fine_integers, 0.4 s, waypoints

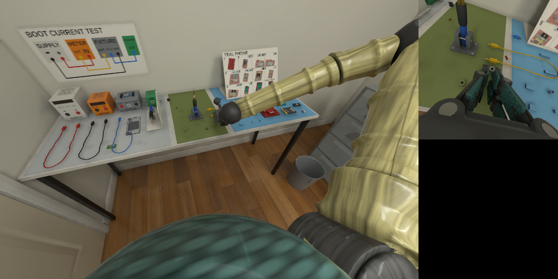R 709 -259 876, 75 -4 -66, -6 -100 0, 9. Base. Camera 126 -25 1372, 65 -21 -73, -31 -95 0
70940,-25869,87617,28456,-839,12811,850,0,0,0

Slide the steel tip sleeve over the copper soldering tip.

77681,-20819,100668,28751,353,12854,5,-15,2,-1
